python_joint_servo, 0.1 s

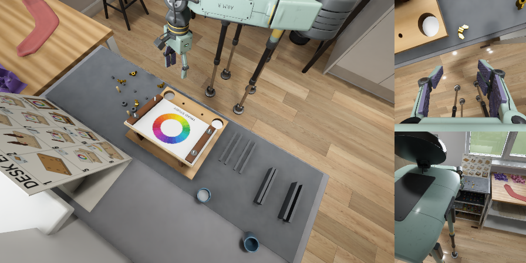R joints -54 104 85 128 84 84 -60, 627 -73 837, 15 1 -99, -26 -97 -5, 70. Torso joints 592. Base. Camera 990 241 1375, -34 -18 -92, -57 82 5
arm.servo_j([-0.940, 1.812, 1.480, 2.233, 1.469, 1.465, -1.045])
arm.gripper.move(0.070)
torso.move(0.592)
base.move(0.000, 0.000, 0.000)

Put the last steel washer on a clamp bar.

arm.servo_j([-0.835, 1.794, 1.504, 2.266, 1.481, 1.468, -0.720])
